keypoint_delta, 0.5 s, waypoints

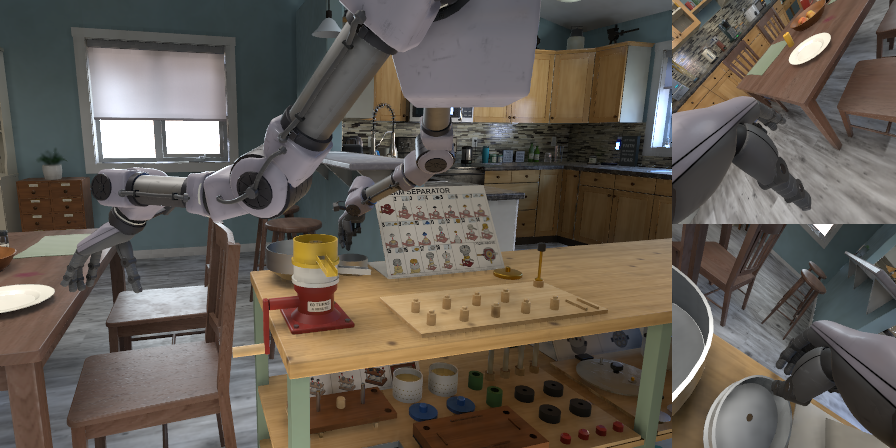R 37 366 1518, 1 100 0, -29 0 96, 17, tips 15 31 124, 22 63 125, 5 63 125, -11 40 66, -27 38 59. L -443 295 881, 0 100 0, 97 0 -22, 96, tips 15 12 123, 26 -105 124, 5 -106 125, -16 -106 122, -40 -102 103. Base. Camera 1241, 0 19 98, 100 0 0

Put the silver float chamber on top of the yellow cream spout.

R501534500500500497498500506t500500500i500499500r500500500l500500500 L500500500 B500500500
